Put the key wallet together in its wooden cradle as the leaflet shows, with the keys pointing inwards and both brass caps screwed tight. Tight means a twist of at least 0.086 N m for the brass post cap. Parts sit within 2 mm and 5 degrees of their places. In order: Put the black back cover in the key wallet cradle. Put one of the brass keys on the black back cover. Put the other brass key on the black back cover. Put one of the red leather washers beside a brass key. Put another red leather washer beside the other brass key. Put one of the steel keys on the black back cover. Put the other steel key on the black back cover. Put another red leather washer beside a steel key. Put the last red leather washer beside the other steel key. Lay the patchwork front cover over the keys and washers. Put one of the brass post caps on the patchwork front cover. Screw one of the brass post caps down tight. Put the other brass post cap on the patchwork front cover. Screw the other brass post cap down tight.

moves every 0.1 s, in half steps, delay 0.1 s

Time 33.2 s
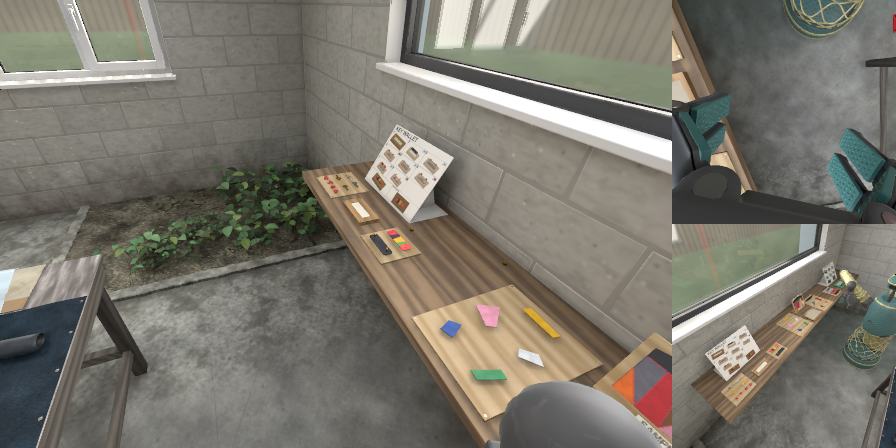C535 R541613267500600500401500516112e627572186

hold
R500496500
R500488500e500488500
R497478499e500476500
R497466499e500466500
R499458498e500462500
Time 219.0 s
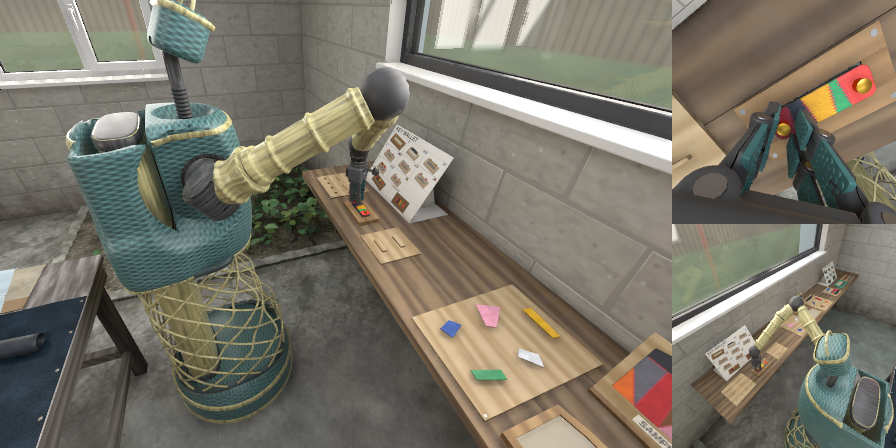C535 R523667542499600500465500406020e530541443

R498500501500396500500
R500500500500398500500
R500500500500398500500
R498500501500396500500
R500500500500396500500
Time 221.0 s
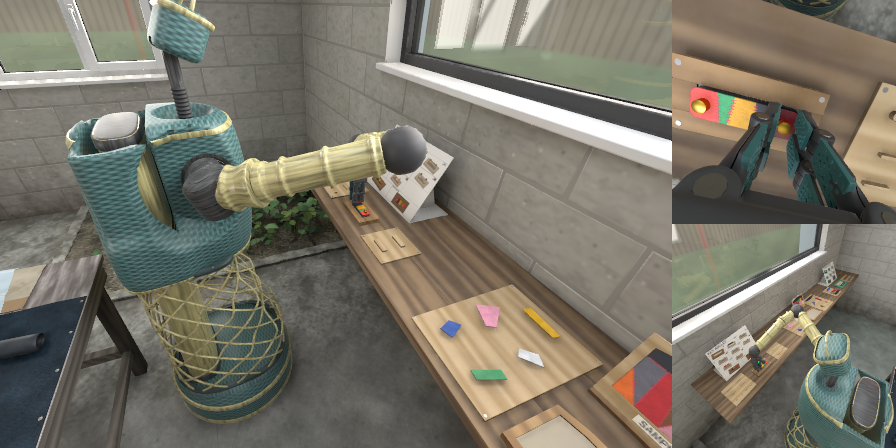C535 R523667542499600500449500586020e542571430

R500500500500398500500
R500500500500404500500
R498500501500440500500
R498500501500478500500
hold
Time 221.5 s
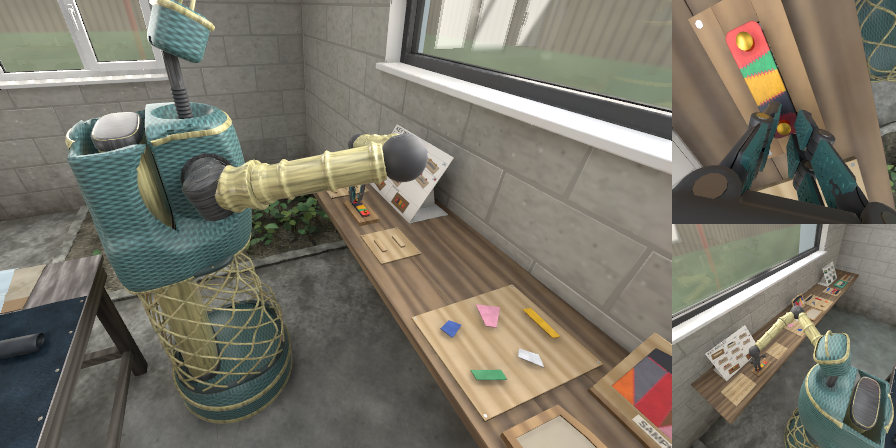C535 R523667542499600500404499528020e542574429

R500500500500500500480
hold
hold
hold
hold
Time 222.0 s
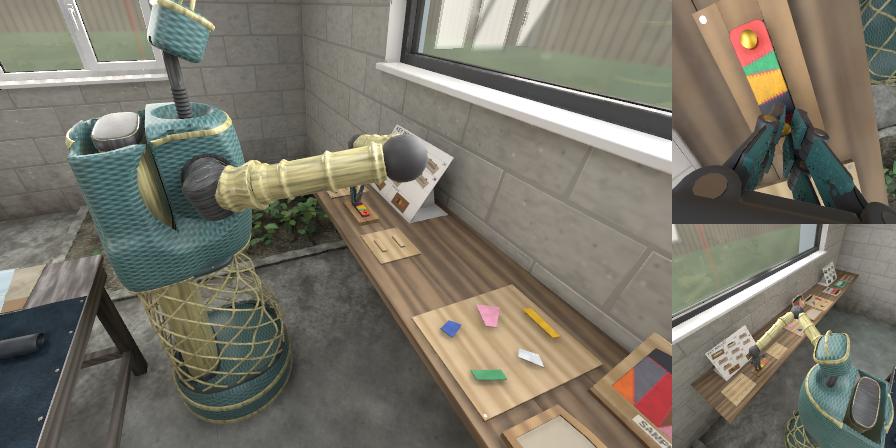C535 R523667542499600500404499527010e542574429

hold
R500500500500544500500e499498503
R500500500500588500500
R498502501500602500500
R498504501499602498500
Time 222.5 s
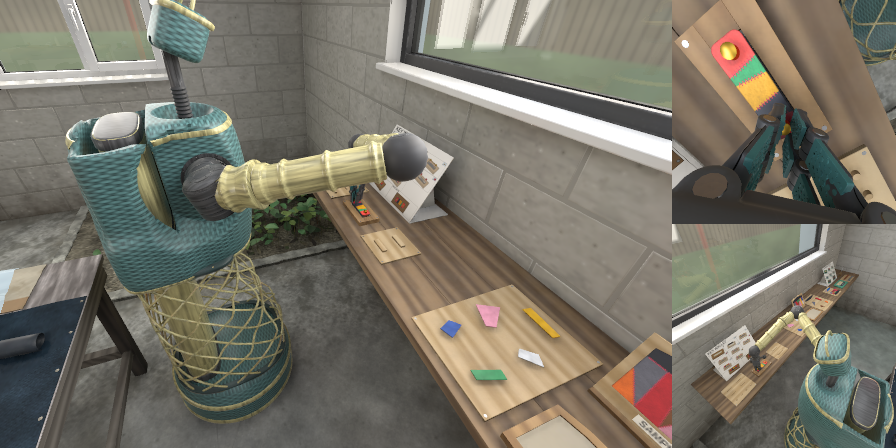C535 R523667542499600500424499564010e542571430

R498504501500602500500e497490506
R500502500500602500500
R500502500500604500500
R500502500500604500500
R500502500500604500500
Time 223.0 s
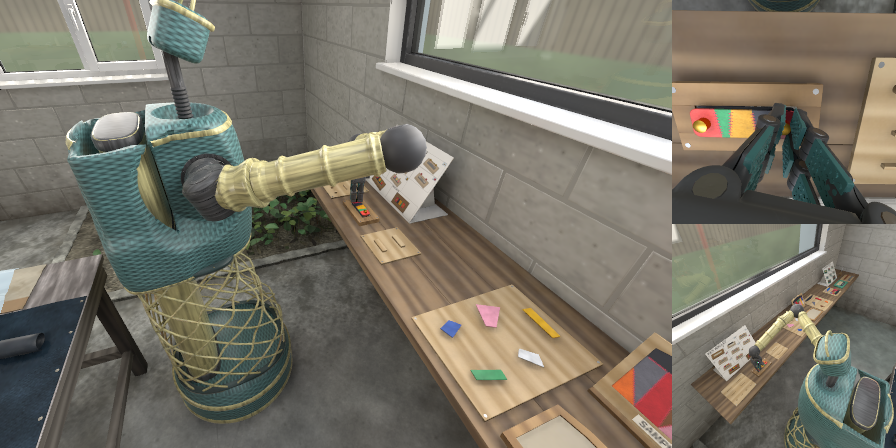C535 R523667542500600500501500600010e541568431

R500502500500602500500e497490506
R500502500500602500500
R500502500500604500500
R500502500500604500500
R500502500500602500500
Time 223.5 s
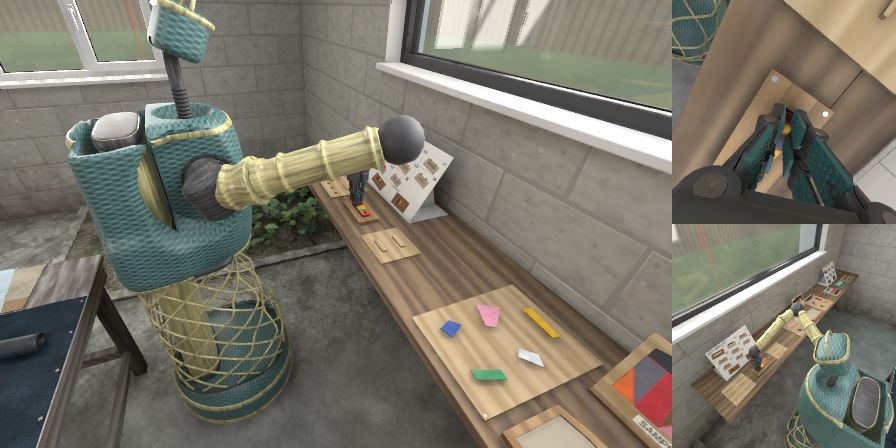C535 R523667542500600500589501546010e539562433

R500502500500602500500
R500502500500602500500
R500502500500604500500
R498502501500604500500e491478512
R500502500499602498500
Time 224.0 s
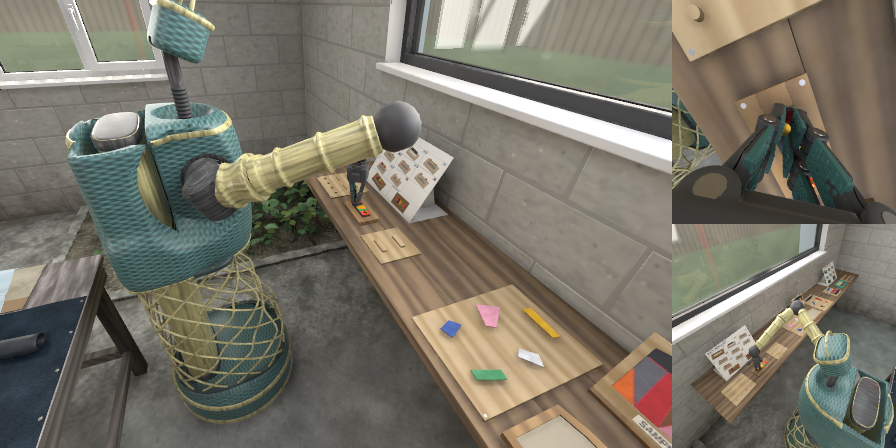C535 R523667542499600500592501461010e537556436

R500502500500602500500
R500502500500604500500
R500502500500604500500
R500502500500602500500
R498502501499602498500
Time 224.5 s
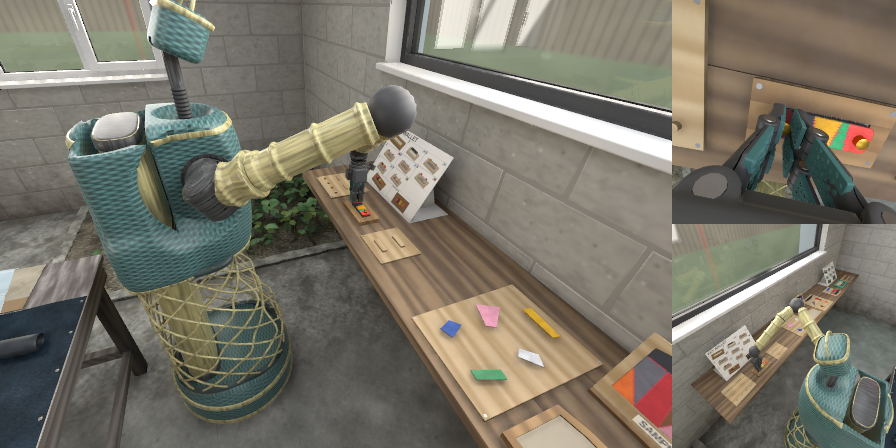C535 R523667542499600501509501400010e532546440

R498502501499602498500e484468525
R500502500500604500500
R500502500500604500500
R500502500500596500500
R500502500500558500500
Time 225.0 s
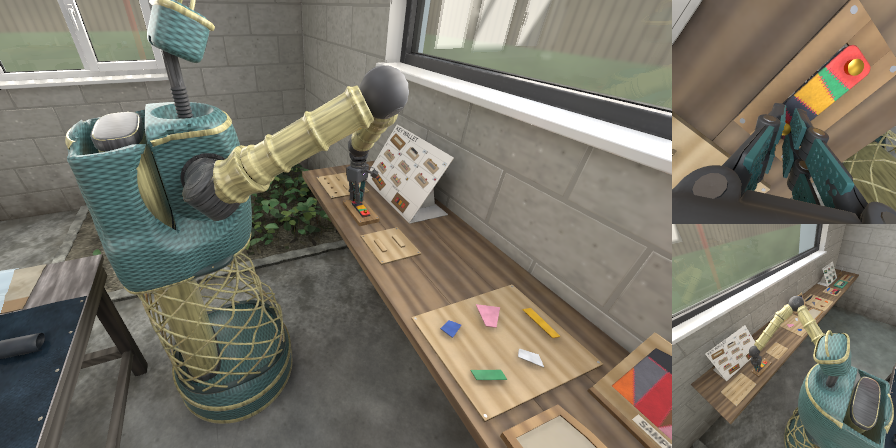C535 R523667542500600500423500436009e527536447

R500502500498520501500
hold
hold
R500500500
R500498500500498500510
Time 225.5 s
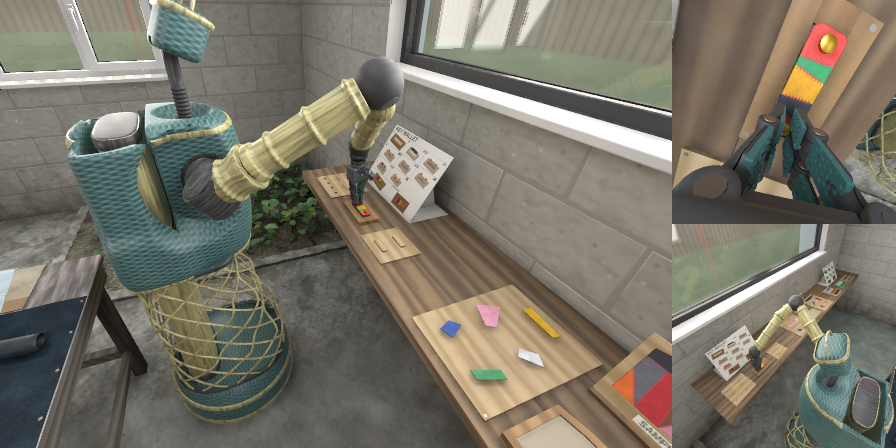C535 R523667542499600500413499451009e526535448

hold
hold
hold
R499500503500494500500
R498500501500456500500
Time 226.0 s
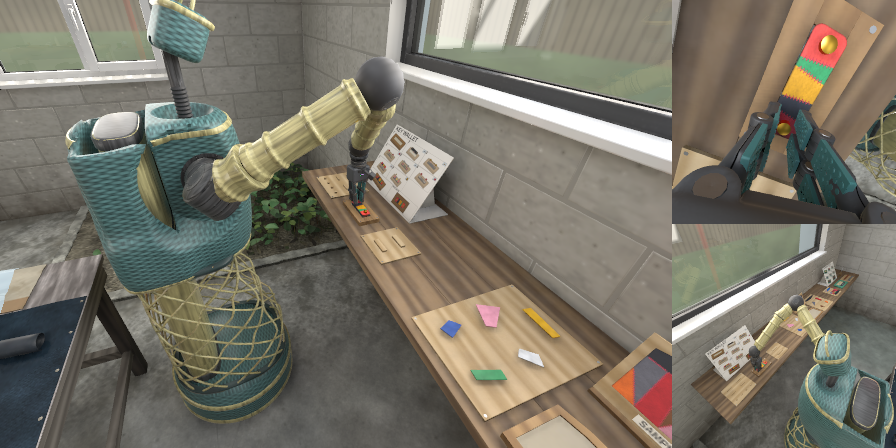C535 R523667542499600500414499449020e526536447

R500498500500418500500
R502498499500400500500
R500500500500396500500
R498500501500398500500
R498500501500398500500
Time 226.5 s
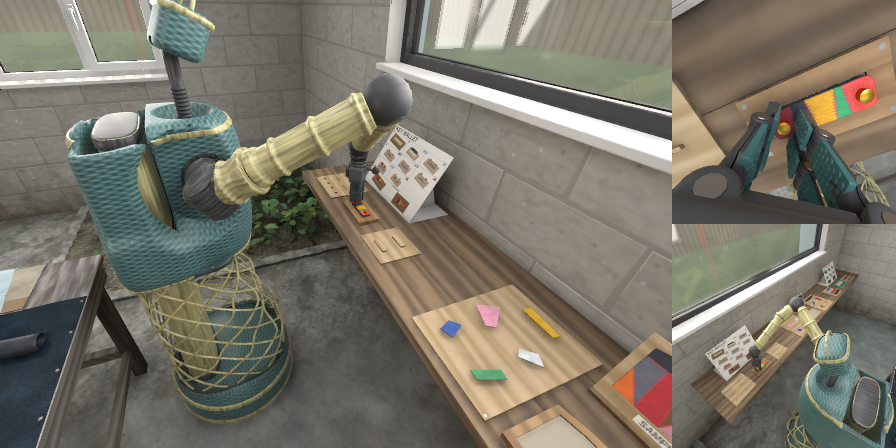C535 R523667542499600500486500401020e532545441

R500500500500396500500
R500500500500396500500
R498500501500398500500
R498500501500398500500
R500500500500396500500
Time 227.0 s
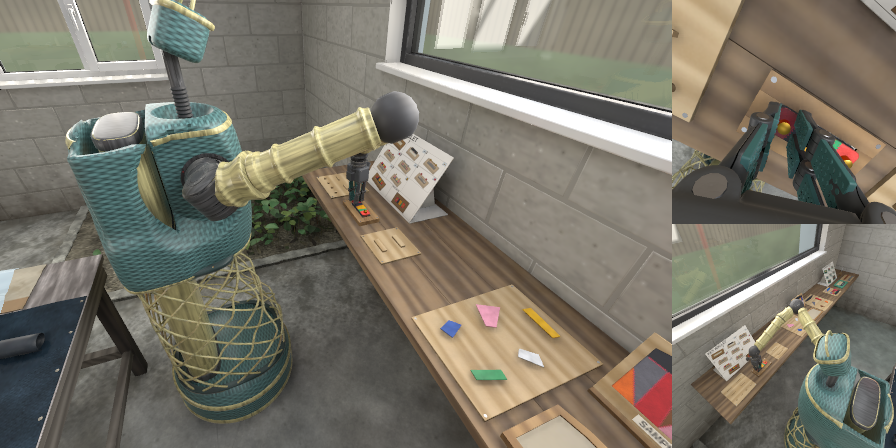C535 R523667542500600500575500433020e536553437

R500500500500396500500
R500500500500398500500e512532484
R500500500500398500500
R498502501500396500500
R499500503500396500500
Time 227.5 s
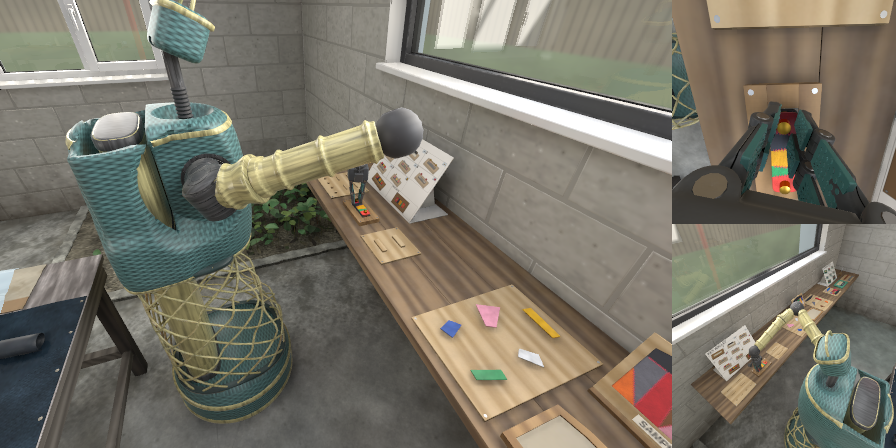C535 R523667542500600500597500525020e539561434

R498500501500396500500
R500500500500398500500
R500498500500398500500
R500500500500396500500e507524492
R498500501500396500500
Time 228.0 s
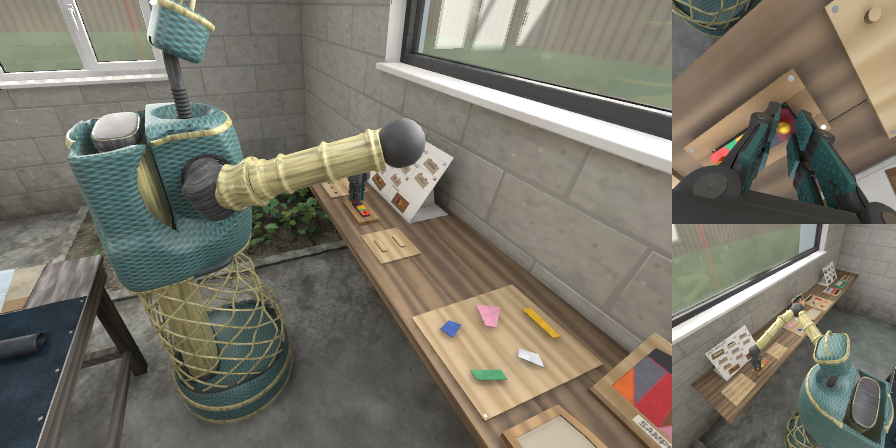C535 R523667542500600500533500595020e540567431

R500500500500396500500
R500500500500398500500
R498500501500398500500e506520494
R500500500499396498500
R500500500499396498500
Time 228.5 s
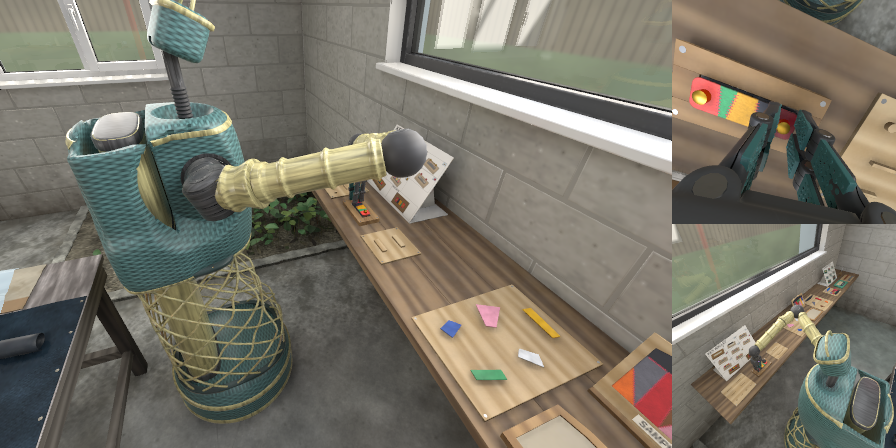C535 R523667542500600500439500580020e542572430

R498500501500398500500
R498500501500404500500e504520495
R500500500500440500500
R500500500500478500500
hold
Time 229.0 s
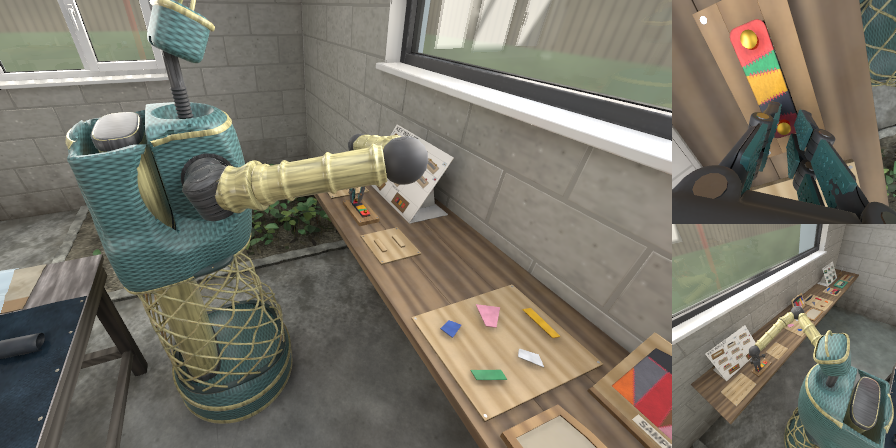C535 R523667542500600500403500525020e543575429

R498500501500502500480
R500500500500502500500
hold
hold
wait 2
R498500501500544500500
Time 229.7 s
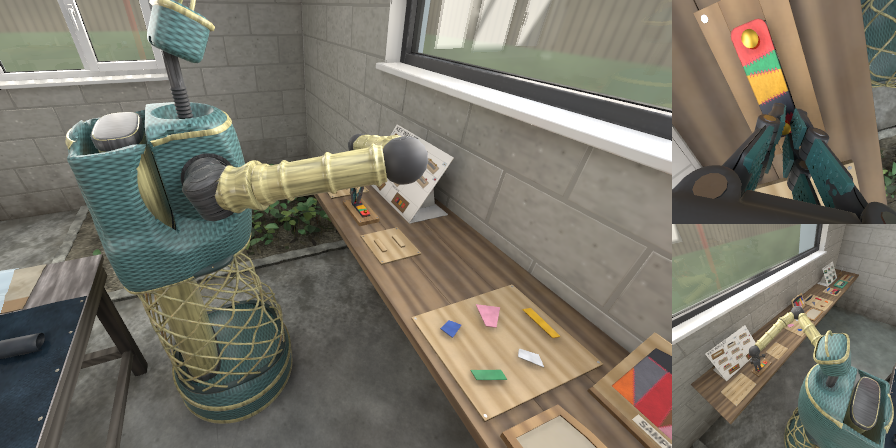C535 R523667542500600500403500526010e543575429

R498502501500586500500
R498502501500600500500
R500504500500602500500
R500504500500604500500e497490504
R500504500500604500500
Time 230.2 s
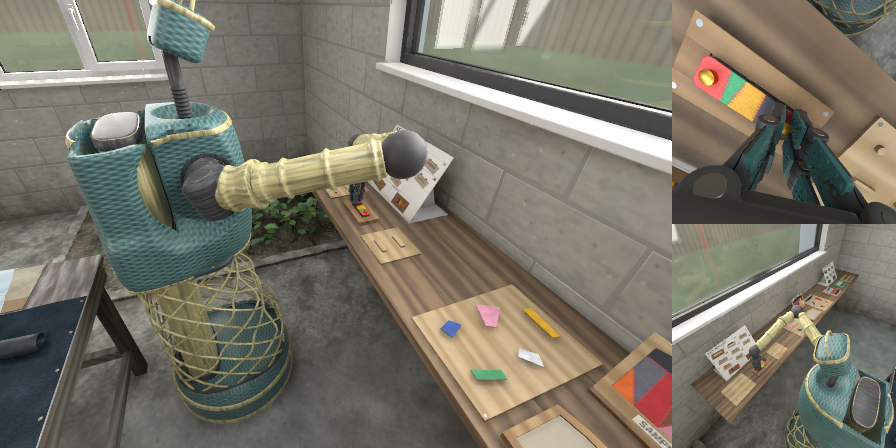C535 R523667542500600500452500588010e542571430

R500504500500602500500
R500504500500604500500
R500504500500604500500
R500504500500602500500
R500502500500602500500e497488506
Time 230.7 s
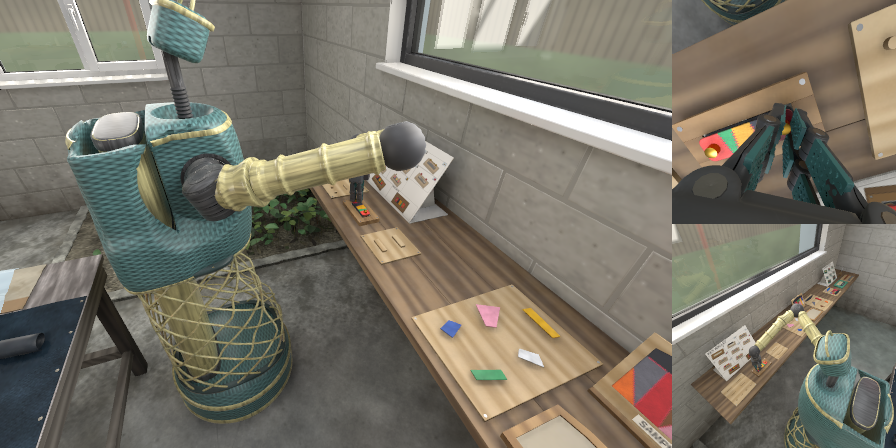C535 R523667542500600500546500589010e540565432

R500502500500604500500
R500502500500604500500
R500502500500602500500
R500502500500602500500
R500502500500604500500
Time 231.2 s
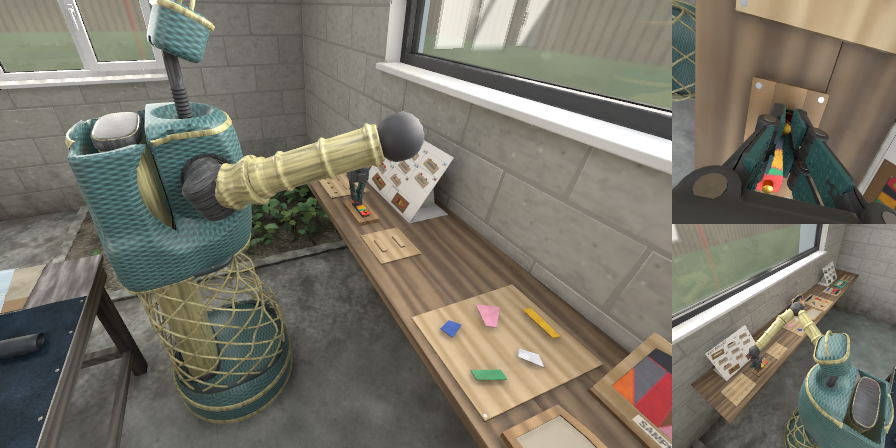C535 R523667542500600500599500511010e538560434

R500502500500604500500
R500502500500602500500
R500502500500602500500e491480512
R500502500500604500500
R500502500500604500500
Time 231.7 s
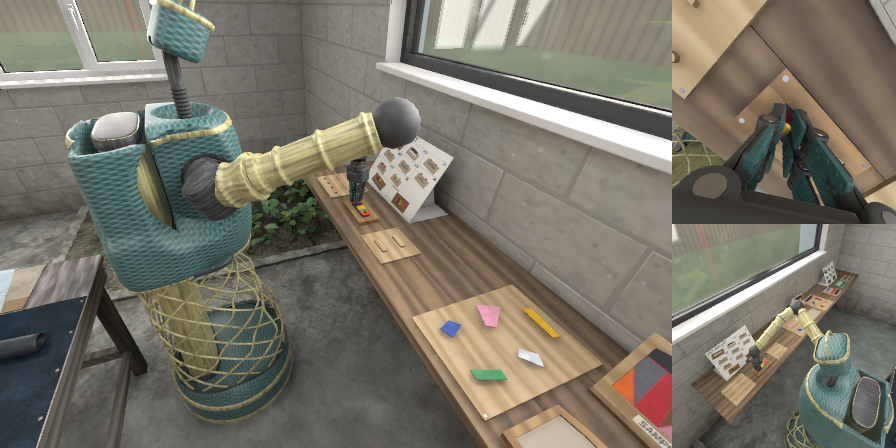C535 R523667542499600500565500424010e536553437

R500502500499602498500
R498502501499602498500
R500502500500604500500
R500502500500604500500e485470518
R500502500500602500500
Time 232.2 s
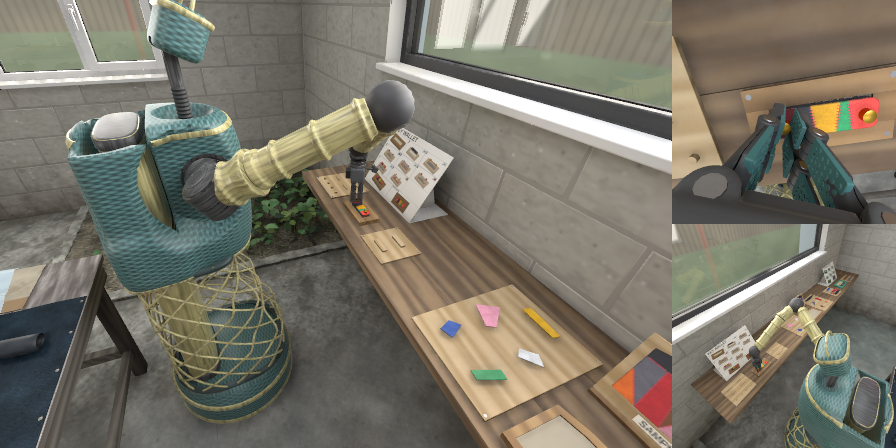C535 R523667542499600500472500404010e531544442

R500502500500602500500
R500502500500596500500
R500502500500560500500
hold
R500502500498504501500
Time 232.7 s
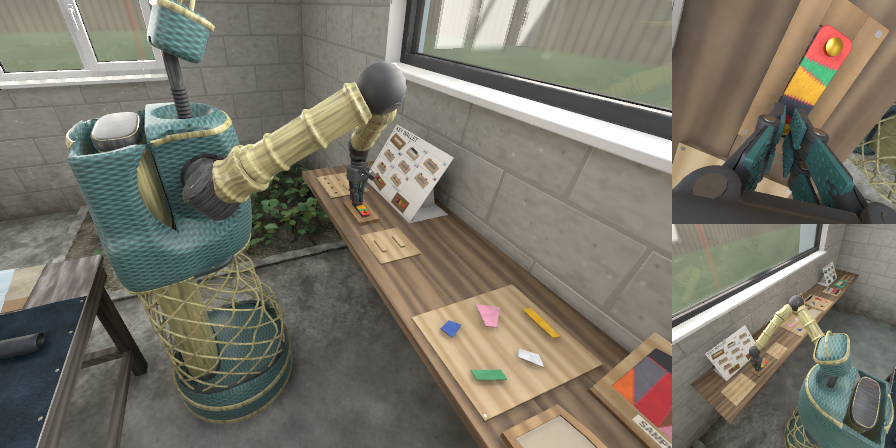C535 R523667542500600501414500449010e527537446

hold
R500502500499498498500
hold
hold
R500500500
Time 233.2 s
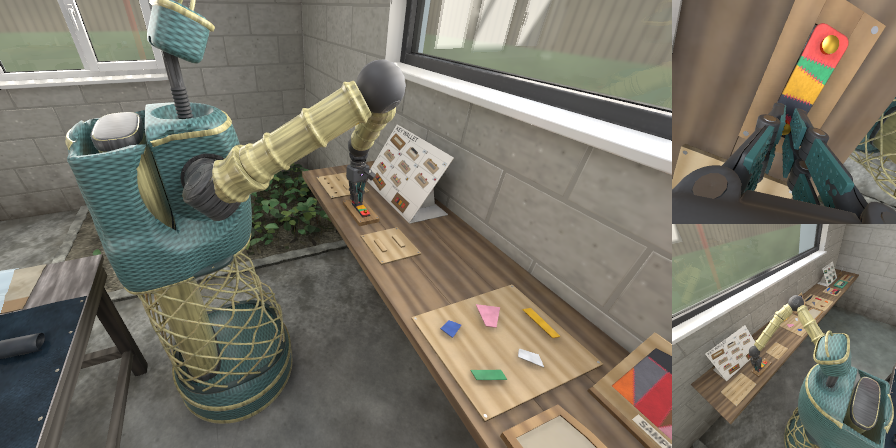C535 R523667542500600500414500449010e527537447

R500500500500500500510
hold
hold
R499498503
R499498503500492500500
R500498500500456500500
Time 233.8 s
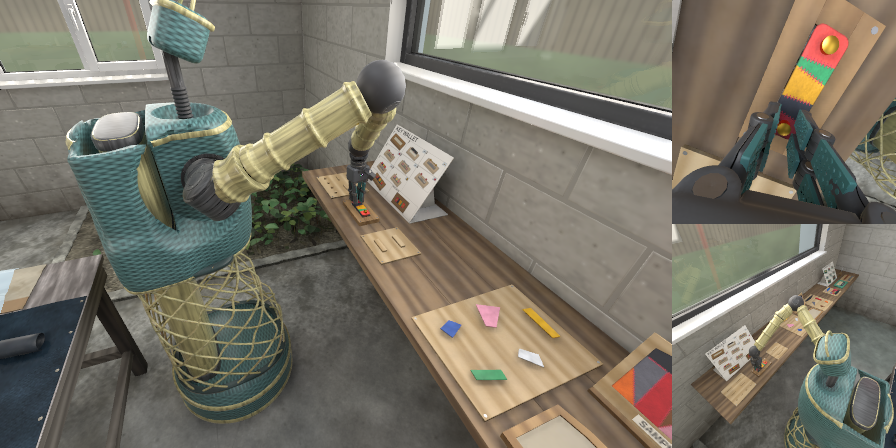C535 R523667542500600500414500449020e527537447

R500498500500418500500
R500498500500400500500
R500500500500396500500
R498500501500396500500
R498500501500398500500
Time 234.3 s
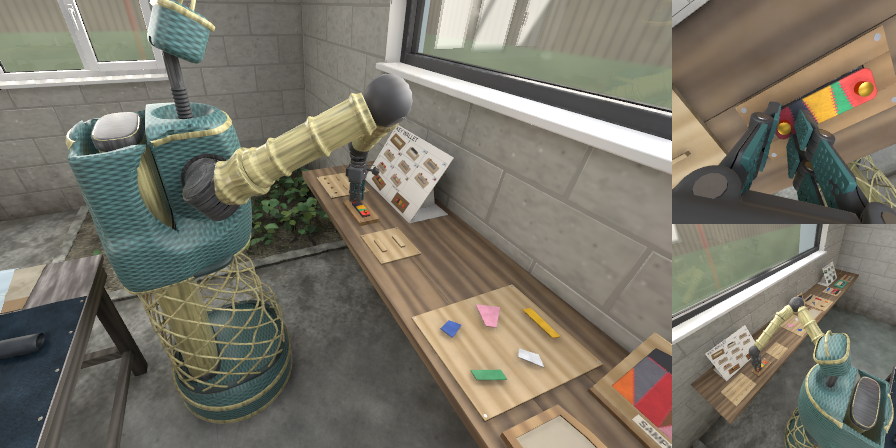C535 R523667542500600500478500402020e532546440

R500500500500398500500e519538480
R500502500500396500500
R500500500500396500500
R498500501500398500500
R498500501500398500500
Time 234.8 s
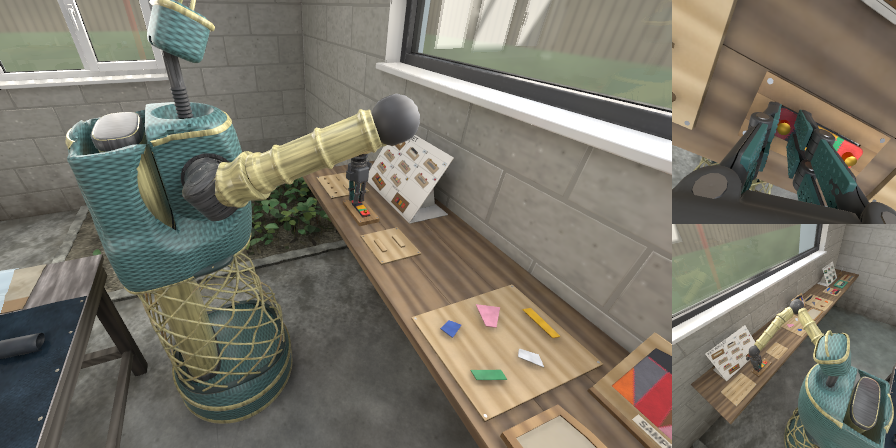C535 R523667542499600500562500421020e536554437

R500500500500396500500
R500500500500396500500
R498500501500398500500
R500500500500398500500e509528488
R500500500500396500500
